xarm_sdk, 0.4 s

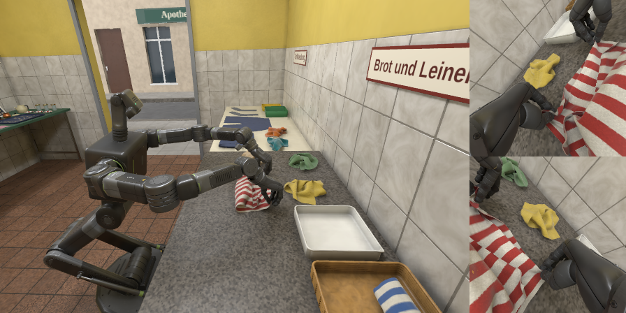R 725 -207 39, 7 2 -100, 96 26 7, 0, tips 15 36 124, 22 47 125, 6 48 126, -12 47 122, -28 49 109. L 724 21 39, 6 -3 -100, -87 50 -7, 0, tips 14 -40 124, 22 -49 125, 8 -49 125, -12 -47 122, -28 -48 109. Base. Camera 564 -1005 604, 1 91 -41, 100 -3 -3
right.set_servo_cartesian([724.6, -206.9, 39.5, 176.0, 0.0, 105.4])
right.set_gripper_position(0)
right.move_thumb(14.6, 35.5, 123.8)
right.move_index(21.8, 47.2, 124.7)
right.move_middle(5.9, 47.9, 126.0)
right.move_ring(-12.5, 47.5, 122.0)
right.move_little(-27.9, 48.6, 109.4)
left.set_servo_cartesian([723.6, 21.2, 39.3, -176.3, 0.1, -119.8])
left.set_gripper_position(0)
left.move_thumb(13.9, -40.3, 124.0)
left.move_index(21.8, -49.0, 125.3)
left.move_middle(8.2, -49.5, 125.5)
left.move_ring(-12.5, -46.8, 121.8)
left.move_little(-27.6, -48.5, 109.4)
base.move(0.0, 0.0, 0.0)

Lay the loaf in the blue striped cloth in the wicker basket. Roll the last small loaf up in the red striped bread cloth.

right.set_servo_cartesian([714.7, -204.7, 70.0, 176.6, -0.1, 104.9])
right.move_thumb(19.5, 69.4, 107.1)
right.move_index(18.0, 28.2, 114.6)
right.move_middle(4.8, 36.5, 119.5)
right.move_ring(-12.5, 47.4, 122.0)
right.move_little(-27.8, 48.5, 109.4)
left.set_servo_cartesian([712.9, 23.6, 69.3, -176.7, -0.1, -119.8])
left.move_thumb(19.9, -74.2, 105.7)
left.move_index(18.8, -28.4, 114.6)
left.move_middle(5.2, -38.9, 119.8)
left.move_ring(-12.5, -46.7, 121.8)
base.move(0.0, -0.1, 0.0)
